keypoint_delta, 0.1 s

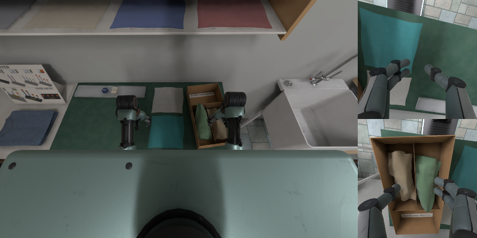R 226 657 274, -1 100 0, -99 -1 -16, 69, tips 0 -44 146, 12 42 147, -12 42 147. L -222 671 267, 0 100 0, -99 0 -15, 29, tips 0 24 145, 12 -23 146, -12 -23 147. Base. Head 0 66. Camera 854, 0 91 41, 100 0 0

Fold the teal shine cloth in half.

R497499498505499501496500500t500500500i500500500m500500500 L497500498496500500505500502t500501500i500499500m500500499 B469542498
